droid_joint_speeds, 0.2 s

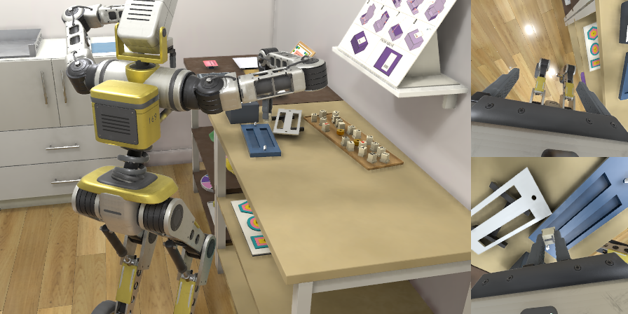R joints 115 64 -113 115 -81 85 -39, 393 -283 77, 0 0 -100, -100 6 0, 19. L joints 119 38 -88 118 119 -97 82, 323 111 210, 0 0 -100, 0 -100 0, 110. Torso joints 302. Base. Camera -1329 -827 792, 84 32 -44, 36 -93 1

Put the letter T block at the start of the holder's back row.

[-0.10, -0.09, 0.04, 0.04, -0.02, -0.04, -0.57, 0.91, 0.00, 0.00, 0.00, 0.00, 0.00, 0.00, 0.00, 0.00, 0.000, 0.000, 0.000, 0.00]
